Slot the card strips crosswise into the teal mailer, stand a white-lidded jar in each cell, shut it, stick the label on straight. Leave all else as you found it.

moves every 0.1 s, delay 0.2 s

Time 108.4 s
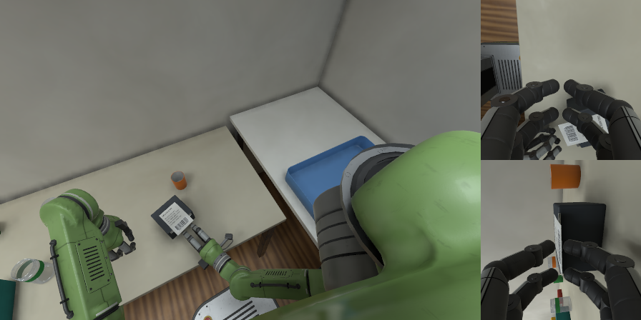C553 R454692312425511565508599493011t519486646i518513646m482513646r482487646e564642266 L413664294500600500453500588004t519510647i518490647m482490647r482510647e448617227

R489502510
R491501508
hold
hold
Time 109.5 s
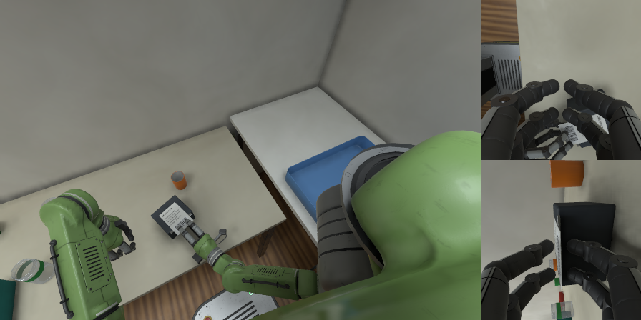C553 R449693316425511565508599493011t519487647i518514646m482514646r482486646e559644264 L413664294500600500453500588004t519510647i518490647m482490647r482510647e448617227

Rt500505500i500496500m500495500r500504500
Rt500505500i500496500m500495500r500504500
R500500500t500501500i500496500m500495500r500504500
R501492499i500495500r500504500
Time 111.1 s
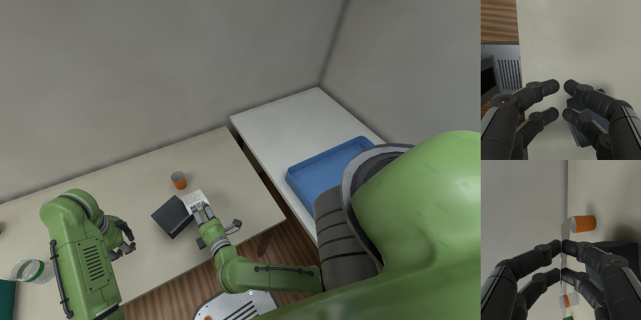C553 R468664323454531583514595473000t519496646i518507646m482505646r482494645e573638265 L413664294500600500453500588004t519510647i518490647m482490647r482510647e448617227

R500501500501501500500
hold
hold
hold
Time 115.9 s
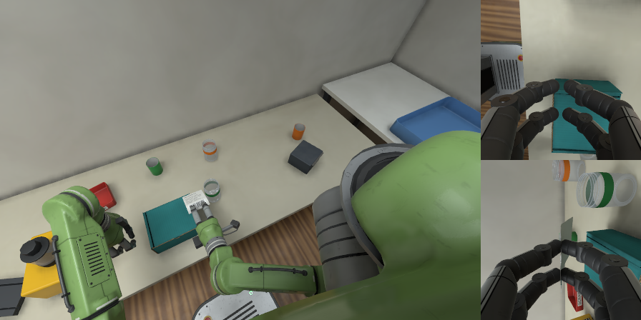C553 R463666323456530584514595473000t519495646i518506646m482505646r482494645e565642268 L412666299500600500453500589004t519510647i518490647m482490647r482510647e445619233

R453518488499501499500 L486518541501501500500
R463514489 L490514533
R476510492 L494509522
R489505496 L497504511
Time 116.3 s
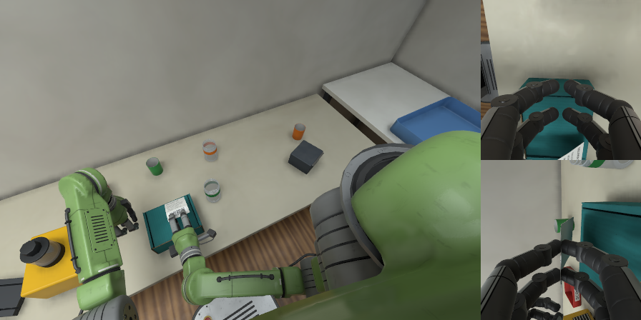C553 R444673317458530585514595473000t519495646i518506646m482505646r482494645e545646268 L406673315501600499455501589004t519510647i518490647m482490647r482510647e438619248

hold
hold
hold
hold
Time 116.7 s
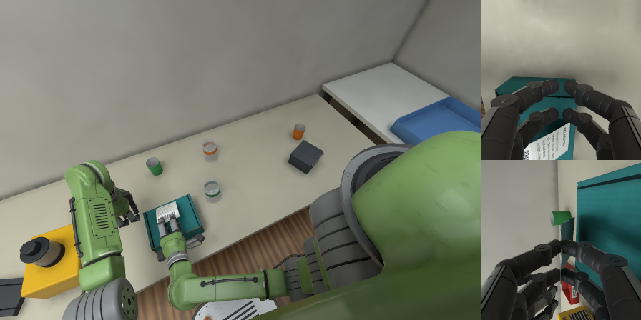C553 R439675316458531585514595472000t519495646i518506646m482505646r482494645e542646268 L405674320501600500455500589004t519510647i518490647m482490647r482510647e437619251

R501509498500501500500
R502516496 L502501500
R502518495500501501500 L508503503
R502517496 L515505507
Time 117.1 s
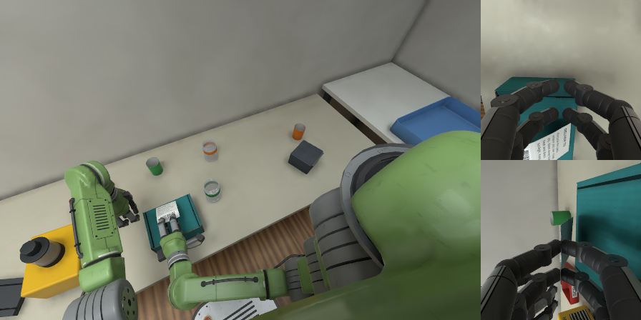C553 R439677316458531585514595472000t519495646i518506646m482505646r482494645e541646268 L405674320500600500455500589004t519510647i518490647m482490647r482510647e437620250

R502511497500500500500 L521506510
R501505499 L525507512
L526507512
L525507512
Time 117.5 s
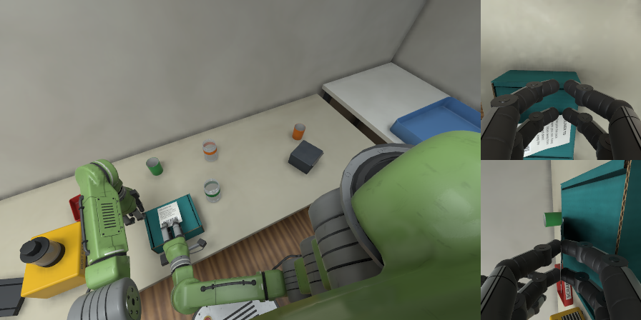C553 R440682315459531586513595472000t519495646i518506646m482505646r482494645e540646268 L412676323500600500455500589004t519510647i518490647m482490647r482510647e440621252

L525507512
L525507512
L523510510
L520512509
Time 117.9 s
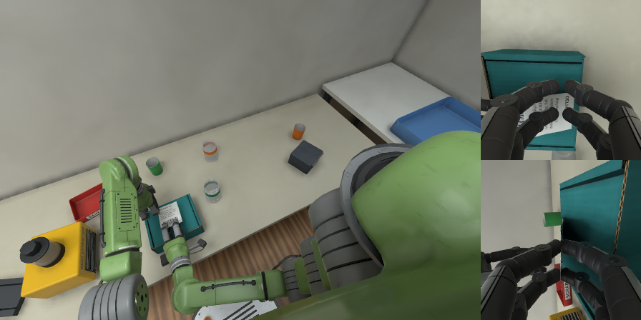C553 R440683315459531586513595472000t519495646i518506646m482505646r482494645e540646268 L422679329500600500455500589004t519510647i518490647m482490647r482510647e443622255

L514514506
L509515504
L505513502
L503510501
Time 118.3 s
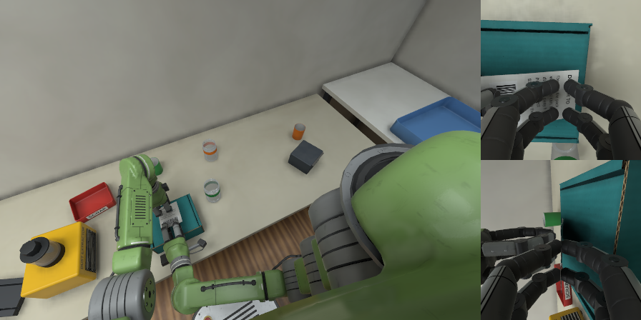C553 R440683315459531586513595472000t519495646i518506646m482505646r482494645e540646268 L430684332500600500455500589004t519510647i518490647m482490647r482510647e444623257

L501508500
L500508499
L500505499
hold
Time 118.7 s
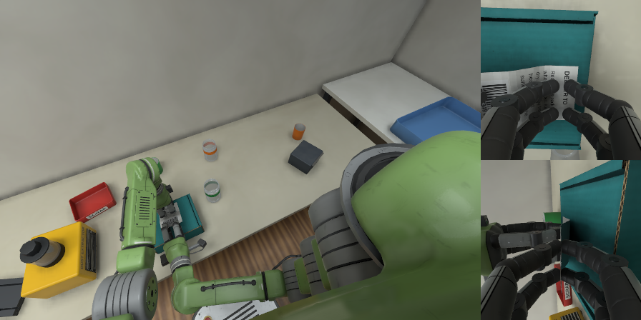C553 R440683315459531586513595472000t519495646i518506646m482505646r482494645e540646268 L431688333500600500455500589004t519510647i518490647m482490647r482510647e445624257

R500500499r500516492
hold
hold
hold
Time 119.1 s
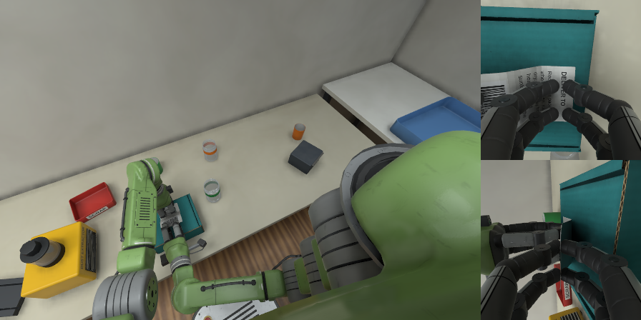C553 R440683315459531586514595472000t519495646i518506646m482505646r482494645e540646268 L431688333500600500455500589003t519509646i518490647m482490647r482510646e445624257

R500500499 Lt500502501
Lr500501501
hold
hold
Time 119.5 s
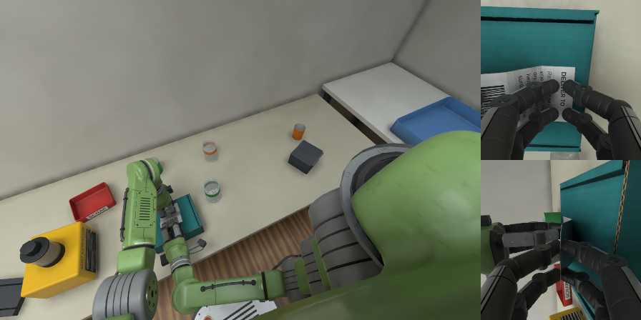C553 R440683315459531586514595472000t519495646i518506646m482505646r482494645e540646268 L431688333500600500455500589003t519509646i518490647m482490647r482510646e445624257

L500505499i500499500
Lt500503501r500502501
hold
R500500499
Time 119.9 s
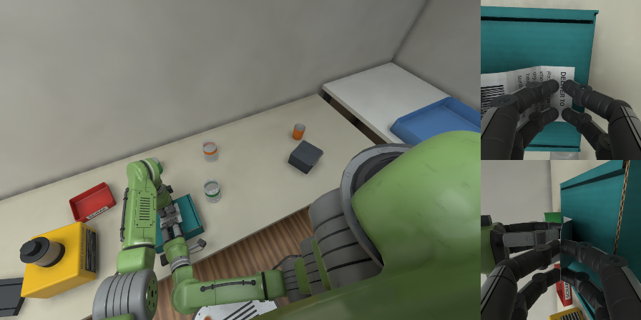C553 R440683315459531586514595472000t519495646i518506646m482505646r482494645e540646268 L430688333500600501455499589003t519509646i518490646m482490647r482509646e444624257

L500505498r500503501
Lt500504502i500501500
Rt500509496i500486493m500486493r500512495
Rt500503499i500495498m500495498r500504499 Lr500504501
Rt500499500i500501500m500501500r500499500
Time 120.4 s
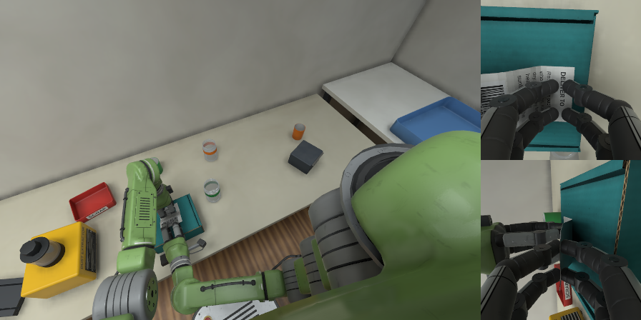C553 R439682315459531586514595472000t519495646i518506646m482505646r482494645e540646268 L430688333500600501455499589003t519509646i518490646m482490646r482509646e444624257

Rt500499500i500501500 Lt499505502
Rt500498500i500502500m500502500r500498500 Lr500503502
Rt500498500i500502500m500502500r500498500 Lr500503502
Rt500493500i500506500m500506500r500494500
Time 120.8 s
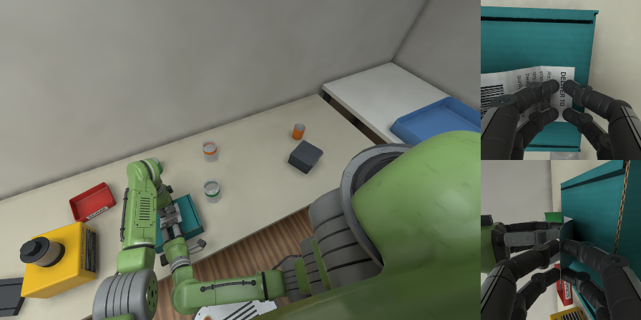C553 R439682315459531586513595472000t519493647i518508646m482507646r482492646e540646268 L430688333500600501455499589003t518509646i518490646m482490646r482510646e444625257

Rt500491499i500509500m500511500r500491500 Lt500505502
Ri500507500m500513500
Rt500496500m500511501r500495501 Li500499500
Rm500508500 Lt500505502
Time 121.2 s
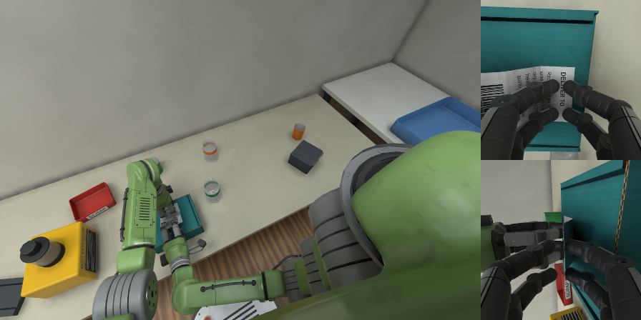C553 R439682315459531586513595472015t519484646i518515646m482516646r482485646e540646268 L430688333500600501455499589003t518510646i518490646m482490646r482510647e444625257

Ri500501500
Rm500503500
Rm500502501
Rm500501501 Lt501505502
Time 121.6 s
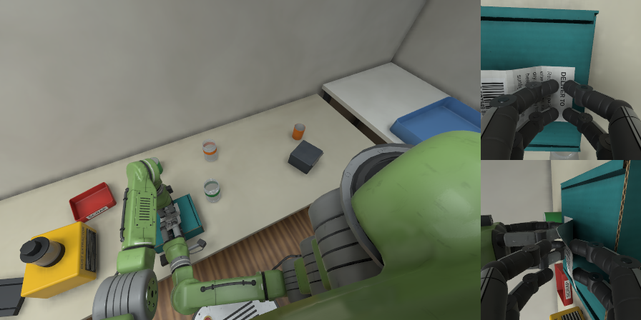C553 R439682315459531586513595472018t519483647i518518646m482521646r482483647e540646268 L430688333500600501455499589004t518510646i518490646m482490646r482510647e444625257

hold
Rm500500501
R501501500m500499501 Lt500505502
L500506498
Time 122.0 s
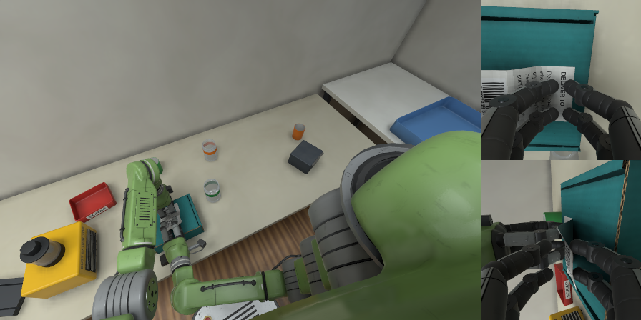C553 R439682315459531586513595472019t519483647i518518646m482521646r482483647e540646268 L430688333500600501455499589005t519511647i518490646m482490646r482510647e444625257

R504499494m500498500
R507498487m500498500 Lt500504502
R514496487499500499500
R521494492498500499500
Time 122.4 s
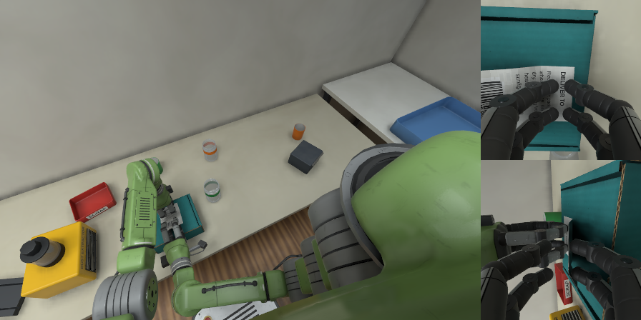C553 R441682312459531586513595472019t519483647i518518646m482519647r482483647e542646269 L430688333500600501455499589006t519511647i518490646m482490646r482510647e444625257

R532492502496500498500m500499499
R540489512494499497500 Lt500503502r500502501
R542487518492499496500
R540486521490500495500 L501505497t500503501
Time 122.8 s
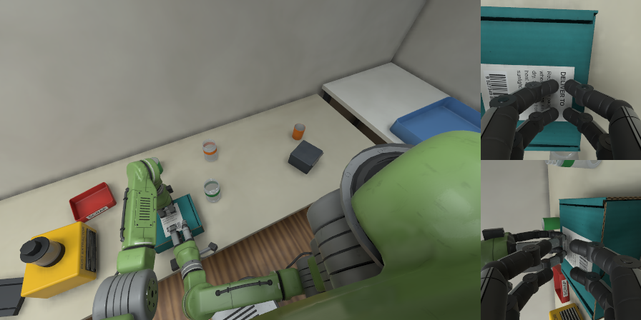C553 R454678312459537583517593467018t519483647i518518646m482518647r482483647e555644271 L430688334500600501455499589005t519511647i518490646m482490646r482510647e444625257

R537486523488501494500 L502499494
R535485525486501493500 L504494490r500501500
R533484526486500492500 L508493484t499500500r500499499
R532484525486500493500 L511497478t500497499
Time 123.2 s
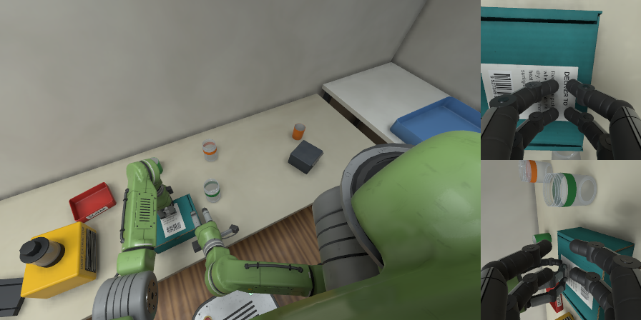C553 R470672321463555575525583450018t519483647i518518646m482518646r482483647e570639263 L431687331500600500455500589008t519513648i518490646m482490646r482512648e445625255

R525487520489500494500 L509503481r500498499
R517492514493500496500 L505508489
R508497508496501497500 L502510496r500499500
R503500503 L501511498
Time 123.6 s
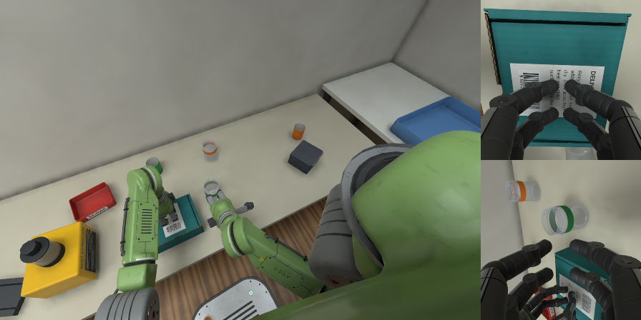C553 R481666330467570564531572438018t519483647i518518646m482518646r482483647e566638251 L435687325500600501455500589005t519511647i518490646m482490646r482510647e447627249

R501501500500500500500
L501506498
hold
hold
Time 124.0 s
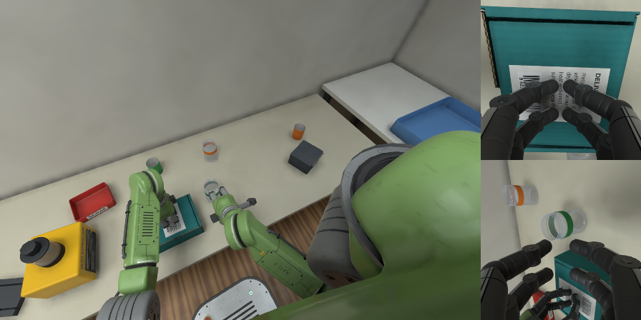C553 R482666331468571563532571437018t519483647i518518646m482518646r482483647e565638250 L435689324500600501455499589004t519510646i518490646m482490646r482509646e447627248

Lr500501500
hold
R500502500 Lt499501501
hold
Lr500501501
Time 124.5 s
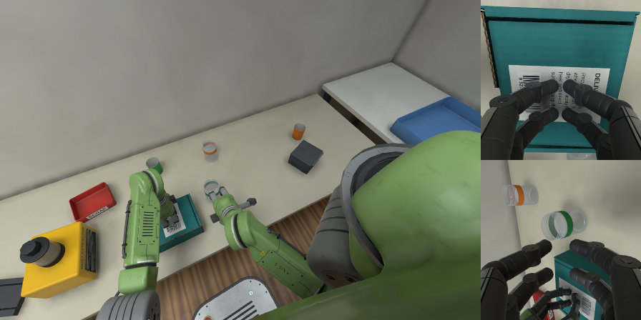C553 R482666331468571563532571437018t519483647i518518646m482518646r482483647e565638250 L435689325500600501455499589004t519509646i518490646m482490646r482510646e447627248

Lt499502501
Lm500499500
Lr500502501
L502501496
L503494493
L506491488
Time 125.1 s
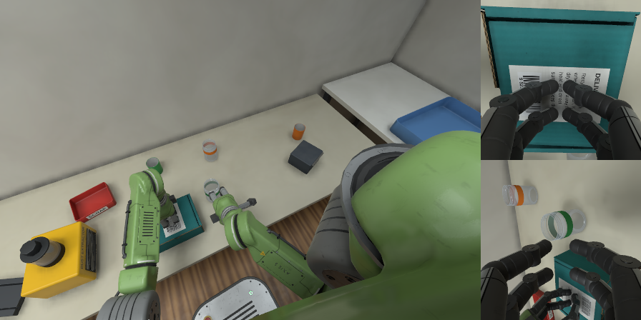C553 R482666331468571563532571437018t519483647i518518646m482518646r482483647e565638250 L435689324500600501455499589005t518511647i518490646m482490646r482511647e447627248

L509493481t501500500r500499500
L510501480t501499499
L507506486
L503510494m500501500
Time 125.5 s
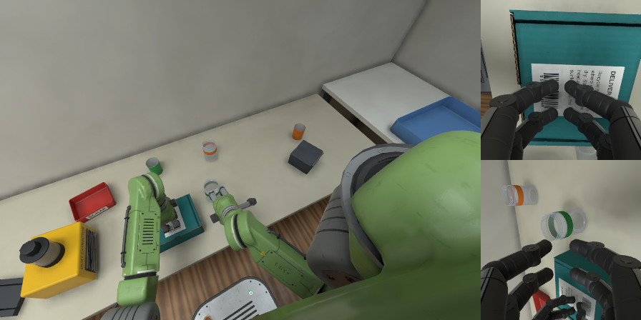C553 R482666331468571563532571437018t519483647i518518646m482518646r482483647e565638250 L438686317500600500455500589005t518511647i518490646m482489646r482511647e448628241

L501512498
L501510499
R500501500
hold
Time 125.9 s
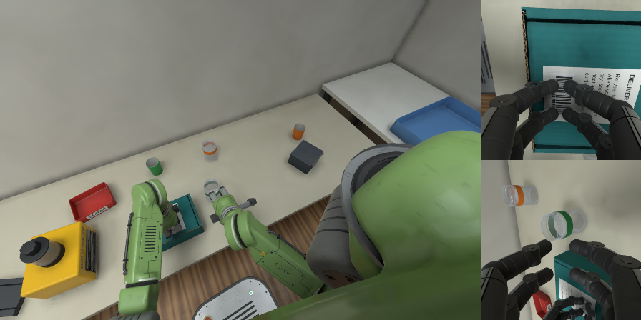C553 R482666331468571563532571437018t519483647i518518646m482518646r482483647e565638250 L439689316500600501455499589004t519510646i518490646m482490646r482509646e449629239

Lt500500501
hold
Rt500494500i500505500m500505500r500494500 L500500498t500508501i500494500m500493500r500508500
Rt500489500i500510500m500510500r500489500 L500491498t499515500i500488500m500488500r500516500
L494478497t499521500i500484500m500483500r500519500
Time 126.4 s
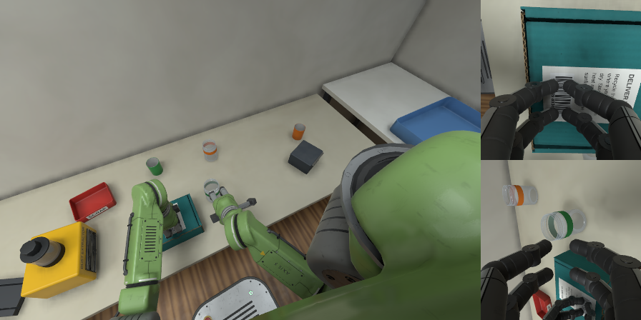C553 R482666331468571563532571437020t519482647i518518646m482518646r482482647e565638250 L439689316500600500455500589006t519511647i518489646m482489646r482511647e449629239

Re500501500 L485466493t500513499i500487500r500513500e497484497
L472465487t500505500
L459473481m500496500
L451481478
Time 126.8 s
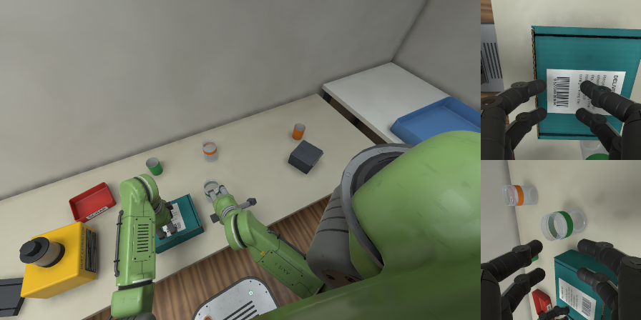C553 R482666331468571563532571437039t519472647i518527646m482527646r482472647e565638250 L433677313500600501455499589040t518529646i518474646m482474646r482528647e448624237

L449484477
L450484477
L451485477
L458487481
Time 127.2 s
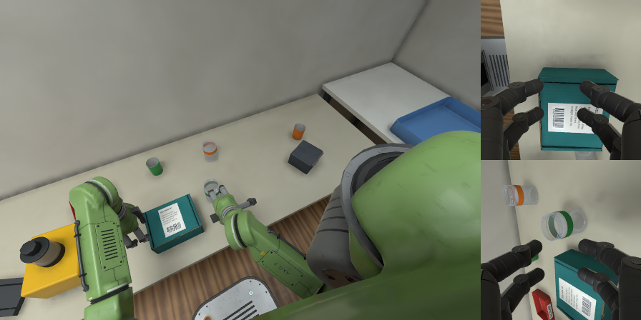C553 R482666331468571563532571437039t519472647i518528646m482528646r482472647e565638250 L412668303501600501455500589040t518528647i518472646m482472647r482528646e445620235

L469491486
L482495492
L493499496
hold
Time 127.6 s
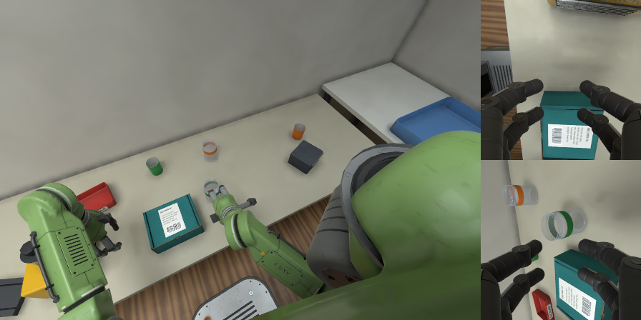C553 R482666331468571563532571437039t519472647i518528646m482528646r482472647e565638250 L399664297501600500455500589040t518528647i518472646m482472647r482528646e441617235

hold
hold
hold
hold
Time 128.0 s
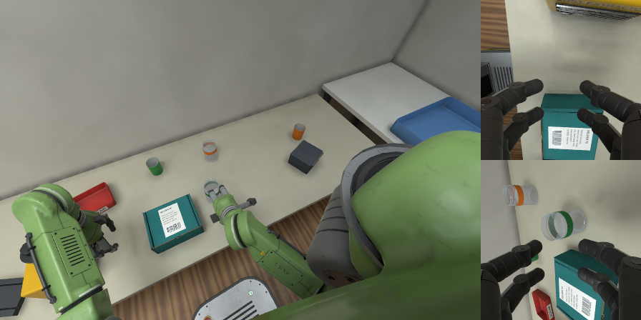C553 R482666331468571563532571437039t519472647i518528646m482528646r482472647e565638250 L398664297500600500455500589040t518528647i518472646m482472647r482528646e441617235

L500501500
hold
hold
hold
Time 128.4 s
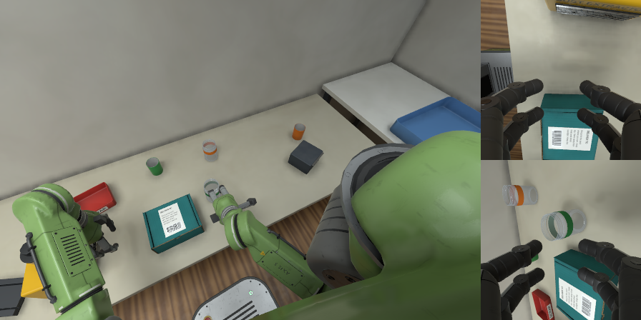C553 R482666331468571563532571437039t519472647i518528646m482528646r482472647e565638250 L398664297500600500455500589040t518528647i518472646m482472647r482528646e441617235

hold
hold
hold
hold
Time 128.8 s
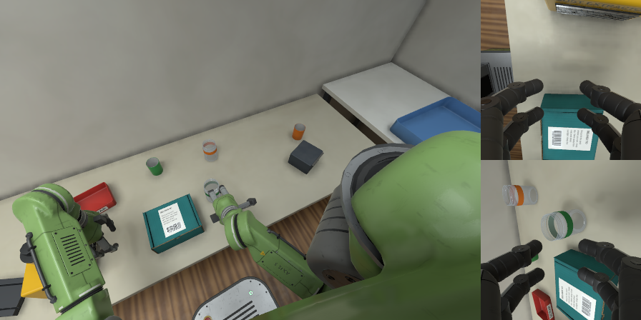C553 R482666331468571563532571437039t519472647i518528646m482528646r482472647e565638250 L398664297500600500455500589040t518528647i518472646m482472647r482528646e441617235

done
